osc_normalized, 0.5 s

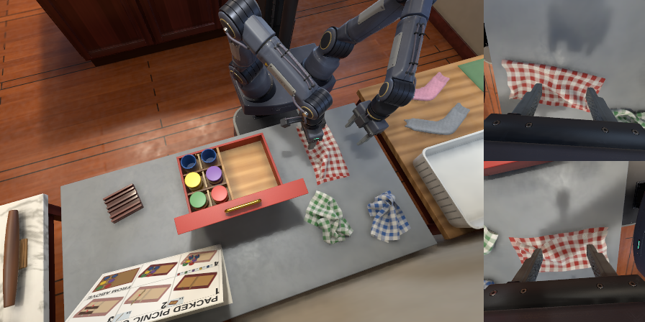R 426 -79 932, 0 13 -99, -100 8 1, 70. L 464 92 931, 1 -14 -99, 100 9 0, 70. Base. Camera 759 -421 1730, -37 10 -93, 29 96 -2

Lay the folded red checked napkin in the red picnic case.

[0.102, -0.004, 0.001, 0.027, -0.010, 0.116, -0.26, -0.095, 0.090, -0.001, -0.030, -0.017, -0.120, -0.27, 0.000, 0.000, 0.000]
